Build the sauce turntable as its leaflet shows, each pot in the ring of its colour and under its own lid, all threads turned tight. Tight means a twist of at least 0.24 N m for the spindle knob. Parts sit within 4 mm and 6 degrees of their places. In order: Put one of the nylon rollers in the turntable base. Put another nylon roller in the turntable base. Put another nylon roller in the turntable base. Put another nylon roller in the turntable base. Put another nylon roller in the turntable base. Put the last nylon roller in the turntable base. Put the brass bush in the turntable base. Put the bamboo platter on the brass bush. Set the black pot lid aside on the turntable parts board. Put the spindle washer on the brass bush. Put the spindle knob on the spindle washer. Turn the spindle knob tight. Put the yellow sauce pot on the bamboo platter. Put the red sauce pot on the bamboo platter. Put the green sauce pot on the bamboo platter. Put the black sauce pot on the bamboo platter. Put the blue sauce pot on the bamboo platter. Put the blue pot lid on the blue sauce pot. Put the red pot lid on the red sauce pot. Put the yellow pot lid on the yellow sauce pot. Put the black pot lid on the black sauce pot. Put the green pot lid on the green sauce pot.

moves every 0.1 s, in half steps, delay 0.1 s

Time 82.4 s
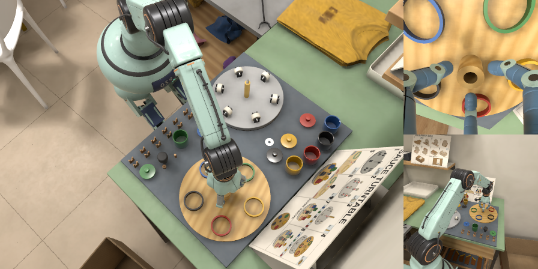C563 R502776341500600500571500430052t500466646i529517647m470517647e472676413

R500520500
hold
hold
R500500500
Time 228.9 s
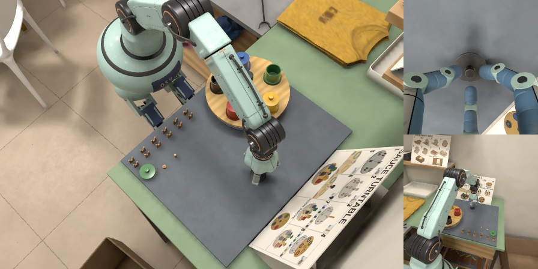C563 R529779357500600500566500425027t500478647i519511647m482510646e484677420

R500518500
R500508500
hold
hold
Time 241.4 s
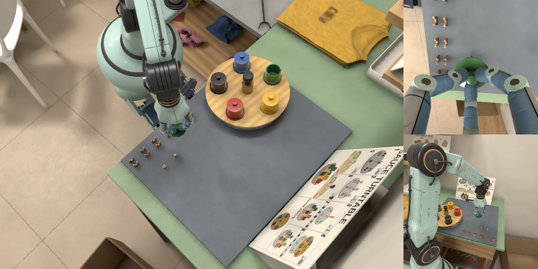C563 R474746386499600499536499407010t500488646i512508647m489507646e453642461

R605482575503494499500
R605488575
R603492574501496498500
R603494574501494498500
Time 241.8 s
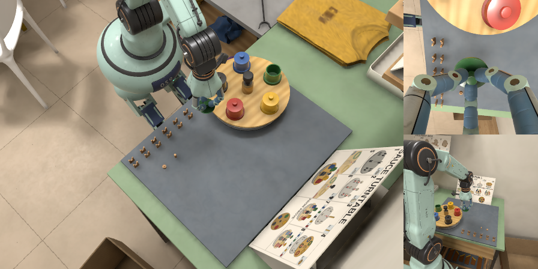C563 R496743403499600499539500408010t500488646i512508647m489507646e452641466

R602496576
R604500577503496497500
R605502575503494497500
R606506576
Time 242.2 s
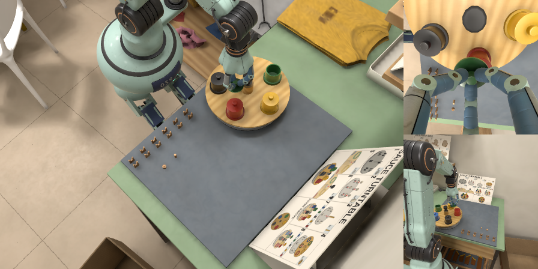C563 R518742419499600499542500409010t500488646i512508647m489507646e456642464

R603512574501496498500
R594526568501496498500
R581538560503496499500
R553544539
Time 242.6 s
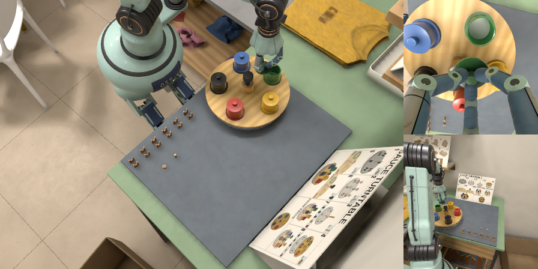C563 R539746434499600499545500411010t500488646i512508647m489507646e468646461

R528544521
R509528509
R504512502t500508496i488493493m510496495
Rt499507497i489494494m509497496
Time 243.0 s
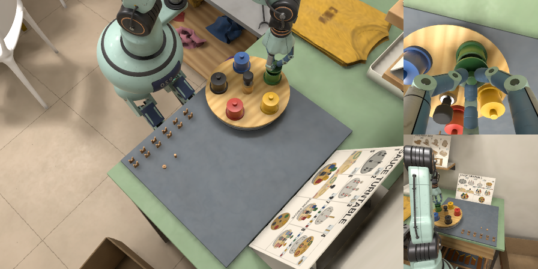C563 R545753439499600500545501411010t500488646i512508647m489507646e473648460

Rt499506497m508497496
hold
hold
R499506502
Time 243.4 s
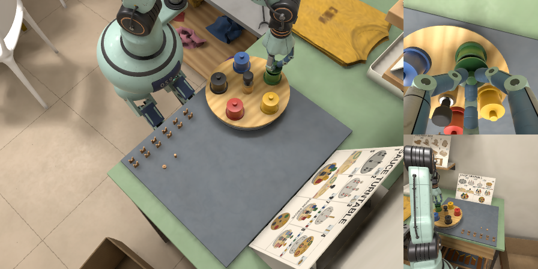C563 R545753438499600500546501411011t500487646i511508647m488507646e473648460

R501510503
R502514501
R500514500
R498514499
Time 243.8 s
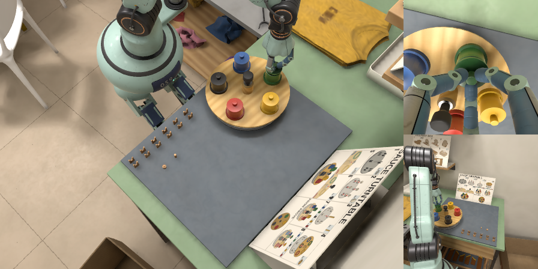C563 R545756439499600500546501411011t500487646i511508647m488507646e474648459

R500510500
R500506500
hold
hold
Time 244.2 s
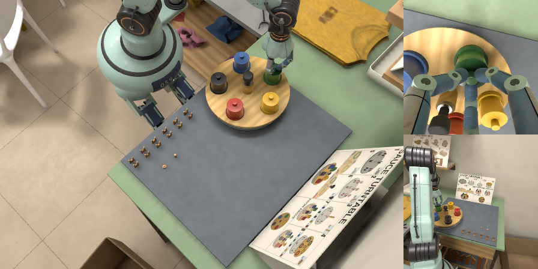C563 R545757439499600500546500411011t500487646i512508647m488507646e475649459

Rt500504498i494497497m505498498
Rt500501500i499500500m501500500
Rt500498500i502501500m498501500
Rt500496500i503502500m496502500
Rt500489500i509505500m491505500
Rt500477500i520511499m480511500
Rt500472500i524513500m476513500
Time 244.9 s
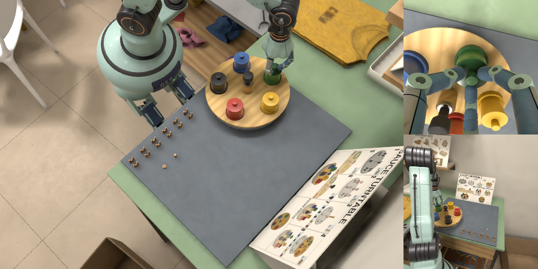C563 R545757439499600500546501411032t500475647i521513647m480512647e475649459

hold
Rt500490500i510505500m490506500
hold
hold
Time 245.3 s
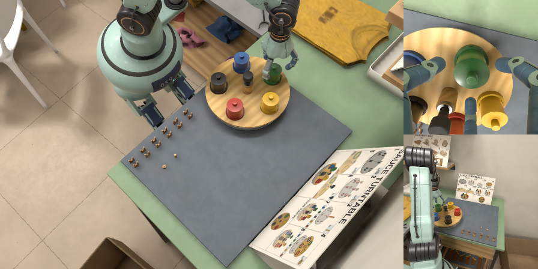C563 R545757439499600500546501411073t500455647i539523647m462522647e475649459

hold
R500498500
R500492500
R500486500
R500480500
R500470500
